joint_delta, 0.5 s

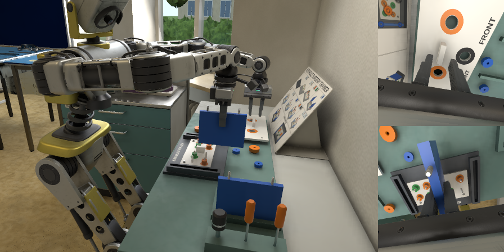R joints 98 12 -92 77 -82 91 -117, 484 -12 165, 0 0 -100, 3 -100 0, 12. L joints 93 35 -104 51 99 -82 -72, 587 316 93, 0 0 -100, -100 -4 0, 30. Torso joints 371. Base. Camera 567 -849 496, -21 90 -39, 97 24 2

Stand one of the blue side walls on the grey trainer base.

R502332512461507494629488
